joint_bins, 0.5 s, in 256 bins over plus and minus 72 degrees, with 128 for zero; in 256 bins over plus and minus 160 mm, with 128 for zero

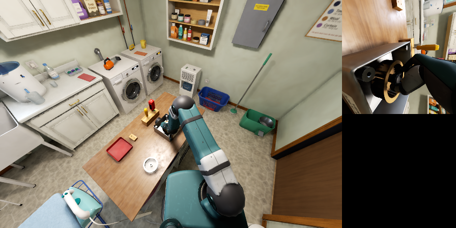R joints -26 66 103 -36 -55, 587 242 73, 53 -29 -80, 38 92 -8, 16, tips 16 26 124, 15 67 125, 7 45 62. Torso joints 869. Base. Camera 16 178 955, 63 4 -78, 6 -100 0

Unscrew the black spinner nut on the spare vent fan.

134 125 115 167 220 53 128 126 128 128 130 128 128 127 133 128 128 128 128
